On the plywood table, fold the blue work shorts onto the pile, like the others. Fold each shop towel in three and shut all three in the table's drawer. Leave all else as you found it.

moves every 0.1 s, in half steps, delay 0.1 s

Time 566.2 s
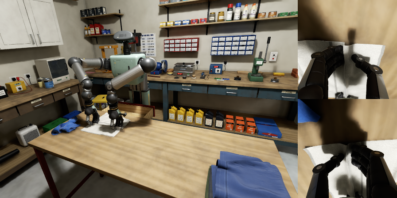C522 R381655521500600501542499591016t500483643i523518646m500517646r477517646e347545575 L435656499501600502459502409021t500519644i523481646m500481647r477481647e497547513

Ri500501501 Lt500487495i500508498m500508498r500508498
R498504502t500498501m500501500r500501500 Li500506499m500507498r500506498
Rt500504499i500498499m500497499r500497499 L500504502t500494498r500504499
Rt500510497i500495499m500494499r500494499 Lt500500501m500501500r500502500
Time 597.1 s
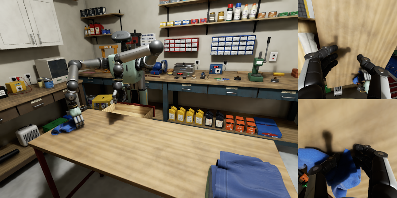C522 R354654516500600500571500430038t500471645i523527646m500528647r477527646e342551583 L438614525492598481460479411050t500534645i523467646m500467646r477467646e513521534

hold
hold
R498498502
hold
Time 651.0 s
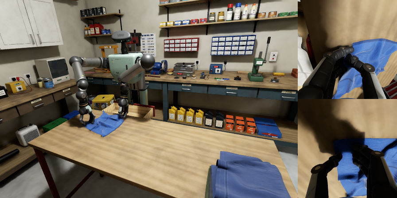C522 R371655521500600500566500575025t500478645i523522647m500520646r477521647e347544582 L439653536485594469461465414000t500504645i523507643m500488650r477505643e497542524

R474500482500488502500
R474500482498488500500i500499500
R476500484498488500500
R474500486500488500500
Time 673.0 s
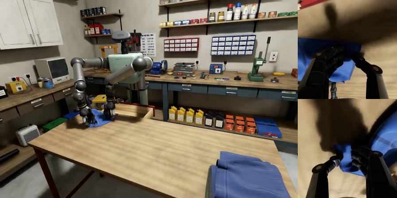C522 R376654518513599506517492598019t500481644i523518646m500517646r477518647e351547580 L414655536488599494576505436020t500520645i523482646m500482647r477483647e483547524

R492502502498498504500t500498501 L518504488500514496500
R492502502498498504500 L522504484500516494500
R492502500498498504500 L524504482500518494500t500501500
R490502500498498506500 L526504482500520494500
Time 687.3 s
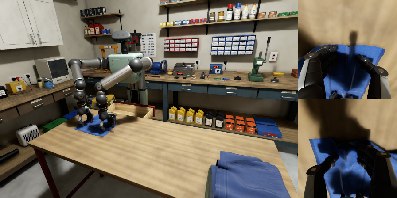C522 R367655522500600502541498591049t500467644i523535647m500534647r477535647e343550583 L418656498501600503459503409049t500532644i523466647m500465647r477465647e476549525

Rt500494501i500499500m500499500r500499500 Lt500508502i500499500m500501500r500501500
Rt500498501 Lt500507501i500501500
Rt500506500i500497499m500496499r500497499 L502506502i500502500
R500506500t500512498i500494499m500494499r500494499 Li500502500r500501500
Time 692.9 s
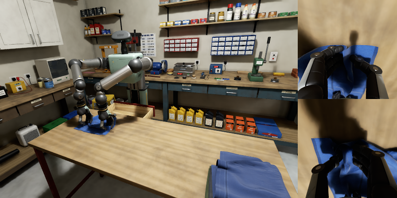C522 R367655522501600503541497591023t500480644i523521646m500521646r477521646e344550583 L417656499501600503459504409014t500514641i523482645m500482645r477482645e475549525

Rt500492502 L502506502t500504502r500499501
Rt500492502
Lt500504502
Lt500504502i500499501m500499501
hold
Rm500501500r500501500 Lt500505502
hold
Rt500498501i500499500m500498500r500498500 Lt500503502
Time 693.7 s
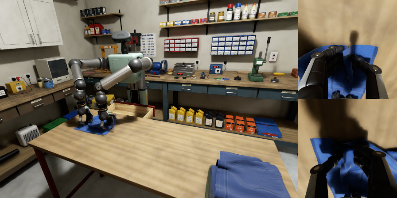C522 R367655522500600502541498591031t500475645i523524647m500524647r477524647e343550583 L417656499501600503459504409015t500515643i523482645m500483646r477481646e475549525

Rt500501500 L500506502t500499500i500502500m500502500r500502500
R500504502t500508498i500496499m500495499r500495499 Lt500494498i500505499m500504499r500505499
Rt500514496i500492498m500493498r500493498 L500504502t500491497i500506499m500506499r500506499
Rt500515495i500492498m500492498r500492498 Li500505499
Rt500511496i500493498m500493498r500493498 Lt500493498i500505499m500505499r500504499
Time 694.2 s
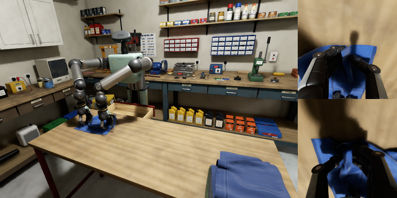C522 R367655522501600503541497591017t500484643i523519645m500519646r477519645e343550583 L417656499502600504459504409006t500510641i523487645m500486645r477486645e475549525

Rt500507498i500494499m500494499r500494499 Lt500495499m500504499r500504499
R502500502t500505499 Li500503500m500504499r500504499
R502500502i500496500m500497500r500497500 L500504502t500498500m500503500r500502500
R502502502t500503500i500497500m500497500r500497500 Lt500500501i500501501m500502500r500500501
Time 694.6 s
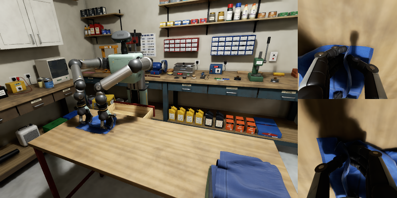C522 R367655522500600503541497591002t500492640i523513644m500512644r477512644e344550583 L417656499502600504459504409000t500506641i523490644m500488645r477490644e475549525

Rt500500502i500498501m500499501r500499501 Lt500502501i500499501r500498501
R500504500t500497502i500500501m500500501r500500501 Lt500503502m500501501r500498501
Rt500496502r500501501 Lt500504502i500498501m500500501
Rt500496502i500501501r500501501 Lt500504502r500498501
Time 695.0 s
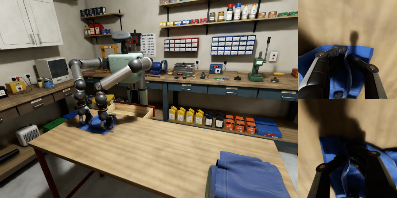C522 R368655522500600503541497591001t500492641i523511645m500511645r477511645e344550583 L417656499502600503459504409002t500508642i523491644m500489645r477489645e475549525

R500504502t500496502m500501501 Lt500502502r500499501
Ri500502501r500502501 Lt500498500i500501501m500502500r500501500
Rt500495502m500502501r500503501 L500504502t500493497i500504500m500505499r500504499
R500504502t500494502i500503501m500503501 Lt500491496i500505499m500506498r500505498
Rt500497502i500502501m500501501r500501501 Lm500506498r500505498
R500504502t500500502i500499501m500498501r500498501 Li500503499r500503499
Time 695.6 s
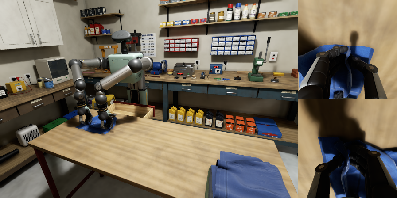C522 R368655522500600503541498591005t500489643i523512645m500512645r477512645e344550583 L417656499502600503459504409000t500507642i523493645m500489645r477491645e475549525

R502502502 Lm500507498
Rt500501502i500498501m500497501r500497501 Lt500492496
Rt500503501i500497501m500496500r500496500 Lr500501500
Rt500503501i500496501m500495500r500496500
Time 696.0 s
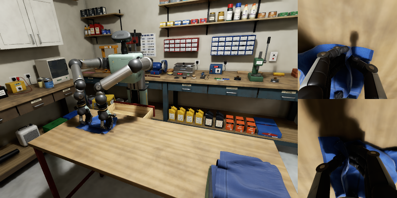C522 R368655522500600502541498591003t500489644i523511646m500510646r477511646e344550583 L417656499502600503459504409000t500507642i523494644m500489645r477494644e475549525

Rt500504500i500495500m500495500r500495500
R500504502t500505500i500495500m500495500r500495500
Rt500501500i500494500m500498499r500495500
R500504502i500495500r500495500
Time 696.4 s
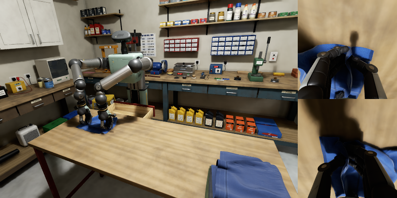C522 R368655522500600502541498591000t500491645i523507647m500509648r477506647e344550583 L417656499501600503459504409000t500507642i523494644m500489645r477494644e475549525

Rt500502499m500497499r500498500
R500502504t500507497i500498498m500494498r500498498
Rt500513494i500496497m500491497r500496497
Rt500517492i500494497m500489496r500494497
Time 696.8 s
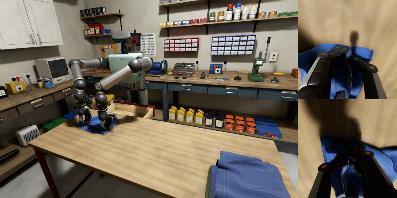C522 R368655522500600502541498591000t500491645i523502647m500509647r477502646e344550583 L417656499501600503459504409000t500507642i523494644m500489645r477494644e475549525

R500504502
hold
Ri500498499 L500504504
R502502504
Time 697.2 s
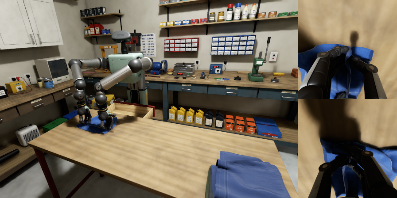C522 R368655522501600502541498591000t500494645i523498644m500510648r477498644e344550583 L417656499501600503459504409000t500507642i523494644m500489645r477494644e475549525

hold
R502504502
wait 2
R500498502 L500498504
R500494502498500500500 L500492504
R500484502 L500480504496500502500
R500474502496502500500m500487495 L500468504t500492496m500508498r500501500
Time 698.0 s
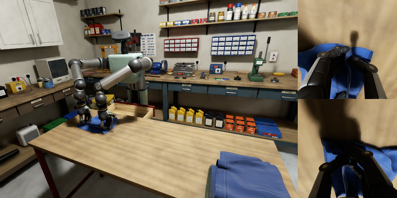C522 R368654521501600502541498591000t500494645i523498644m500511648r477498644e343549583 L417656499502600504459504409000t500506642i523494644m500489646r477494644e475549525

R502468504 L502460506496500502500i500502500
R502466506 L504460506
R502462504 L504458508498500500500
R502460506 L504458508t500492496m500509497
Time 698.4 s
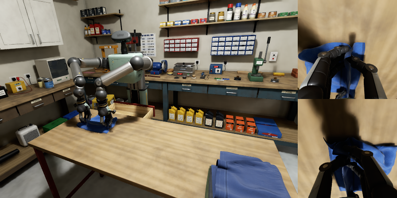C522 R368648522500600500542499591000t500495644i523498644m500511648r477497644e342546585 L417648499500600501459501409000t500506642i523496644m500488646r477495644e479544525

R504460512 L506460510
R504458512 L506458512i500501499
R506458514 L506458514
R506458514 L506458512
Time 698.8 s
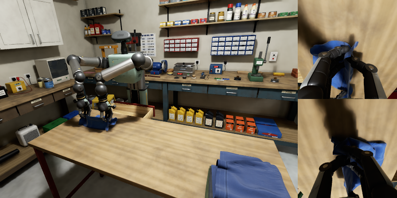C522 R369640523501600500541499591000t500495644i523498644m500511648r477497644e340541587 L418640501500600500458500409000t500506642i523496644m500488646r477495644e482539526

R504462514 L506464512
R502466512 L504468510
R502474508 L504476508
R502482506 L502482506
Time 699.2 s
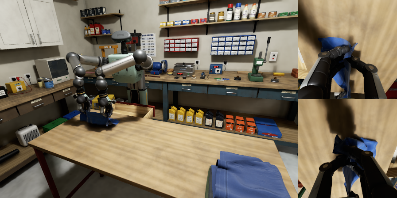C522 R369632526500600500542499591000t500495644i523498644m500511648r477497644e339536589 L419632503500600500459500409000t500506642i523497643m500488646r477495644e484534527

hold
hold
hold
hold
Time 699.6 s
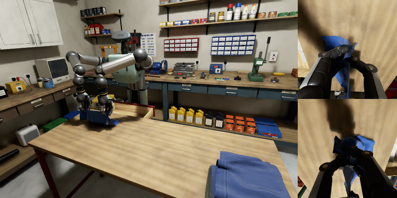C522 R370630526501600500542499591000t500495644i523498644m500511648r477497644e339535590 L419630504500600500459500409000t500506642i523497643m500488646r477495644e485533527

R502498502
hold
L500496504
R502492506 L502492506
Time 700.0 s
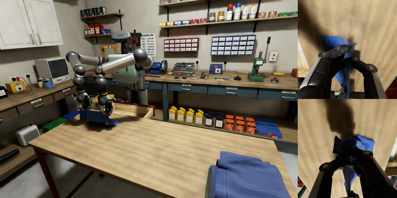C522 R370630526501600501542499591000t500495644i523498644m500511648r477497644e339535590 L419630504500600501459500409000t500506642i523497643m500488646r477495644e485533527

R504484512498500500500 L504484510
R506474516 L508474514
R506466520e500476510 L510466520e508476508
R508458522e506462514 L512458522
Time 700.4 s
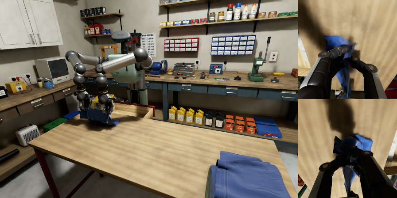C522 R371627528500600500542500591000t500495644i523498644m500511648r477497644e338533591 L420627505500600501458500409000t500506642i523497643m500488646r477495644e486532528

R510454526500500502500e508456516 L512454526e510464514
R512454528e504462516 L512452526e508458518
R512454526e502470516 L512452526498500498500r500501499e510462518
R512454526e504466520 L514454528e514472514
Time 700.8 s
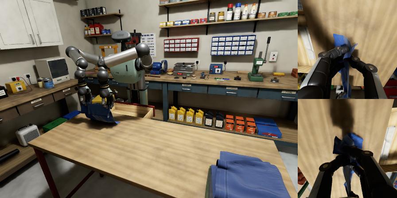C522 R373618532500600500541501591000t500495644i523498644m500511648r477497644e338524595 L422618510500600500459500409000t500506642i523497643m500488646r477495644e490523531

R510456528e506460522 L514456528e516476512
R513458532e502464522 L514458530r500501500e516468518
R515460536 L517462534e514462522
R517462538 L519464536e518468520
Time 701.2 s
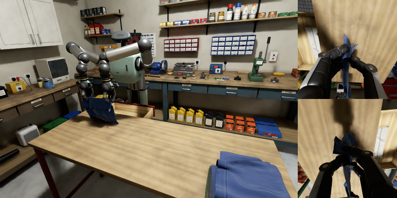C522 R375608538500600500541500591000t500495644i523498644m500511648r477497644e338516601 L425608516500600500459500409000t500506642i523497643m500488646r477495644e494516534

R517466538 L519464538
R515470534e502474522 L519468534
R512472530e508468524 L514472530e514478518
R508478524e508476518 L512478522e508476520
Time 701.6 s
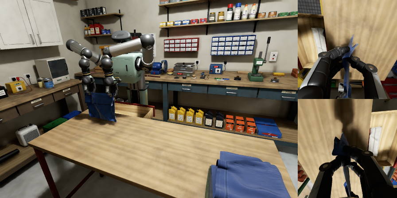C522 R379601545500600500541501591000t500495644i523498644m500511648r477497644e338511606 L428601523500600500459500409000t500506642i523497643m500488646r477495644e499511538

R506484520 L508486518e504480516
L504492510
R500498504
hold
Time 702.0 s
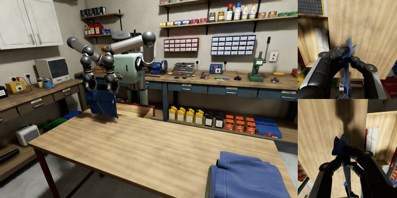C522 R380598549500600500541501591000t500495644i523498644m500511648r477498644e338507609 L430598527500600500459500409000t500506642i523497643m500488646r477494644e501506542

hold
hold
hold
hold
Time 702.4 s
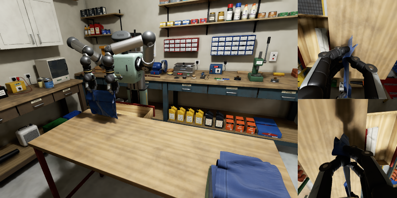C522 R380598549500600500541500591000t500495644i523498644m500511648r477498644e338507609 L430598526500600500459500409000t500506642i523497643m500488646r477494644e500506542

hold
hold
hold
hold
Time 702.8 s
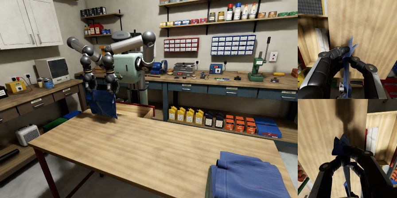C522 R380598549500600500541500591000t500495644i523498644m500511648r477498644e338507609 L430598526500600500459500409000t500506642i523497643m500488646r477494644e501506542

hold
hold
hold
hold
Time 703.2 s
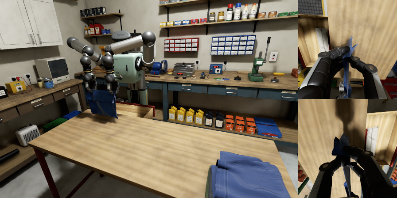C522 R380598549500600500541500591000t500495644i523498644m500511648r477498644e338507609 L430598526500600500459500409000t500506642i523497643m500488646r477494644e501506542

hold
hold
hold
B499500500
B492500500
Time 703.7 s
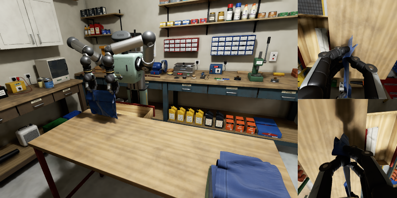C522 R380598549500600500541500591000t500495644i523498644m500511648r477498644e338507609 L430598526500600500459500409000t500506642i523497643m500488646r477494644e501506542

B480500500
B467500500
B455500500
B446500501
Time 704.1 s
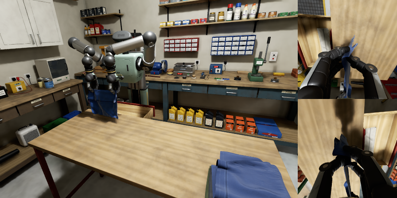C522 R383599555500600500541500591000t500495644i523498644m500511648r477498644e341507616 L432598532500600500459501409000t500506642i523497643m500488646r477494644e504506549

B440500501
B437500501
B437500500
B440500500
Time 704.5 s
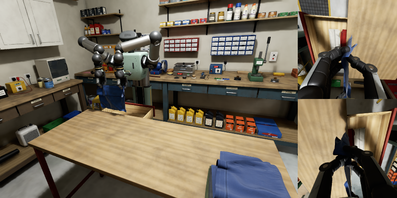C522 R394598579500600500541500591000t500495644i523498644m500511648r477498644e352507639 L444597556500600500459500409000t500506642i523497643m500488646r477494644e515506572

B447500500
B455500501
B466500500
B478500500
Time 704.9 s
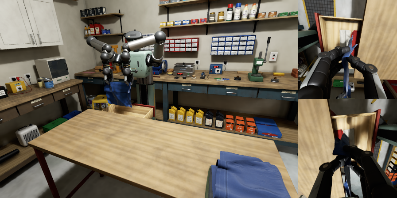C522 R404597601500600500541501591000t500495644i523498644m500511648r477498644e362507660 L454597578500600500459500409000t500506642i523497643m500488646r477494644e524506593

hold
hold
hold
B499500500
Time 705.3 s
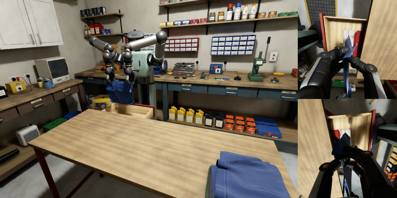C522 R406598605500600500541500591000t500495644i523498644m500511648r477498644e364507665 L456598583500600500459500409000t500506642i523497643m500488646r477494644e526506598

hold
hold
hold
hold
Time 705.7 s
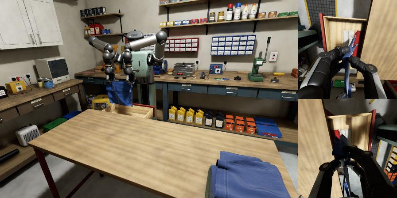C522 R406598606500600500541500591000t500495644i523498644m500511648r477498644e364507665 L456597583500600500459500409000t500506642i523497643m500488646r477494644e527506598

hold
hold
hold
hold
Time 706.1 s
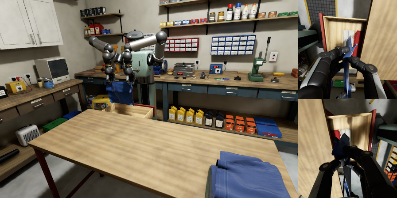C522 R406598605500600500541500591000t500495644i523498644m500511648r477498644e364507665 L456598583500600500459500409000t500506642i523497643m500488646r477494644e526506598

hold
hold
hold
hold
